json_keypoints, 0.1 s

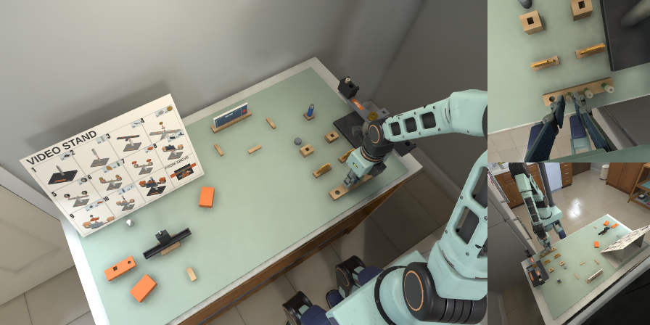R 352 -155 70, 0 0 -100, -1 -100 0, 21. Base. Camera 169 357 987, 40 -25 -88, -52 -85 0
{"arm": {"points": [352.1, -155.3, 190.4, 352.3, -134.9, 70.4, 352.0, -175.6, 70.4]}, "base": [0.0, 0.0, 0.000]}

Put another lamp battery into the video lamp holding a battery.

{"arm": {"points": [351.9, -155.3, 190.9, 352.2, -145.1, 70.9, 352.0, -165.5, 70.9]}, "base": [-0.1, 0.0, 0.000]}
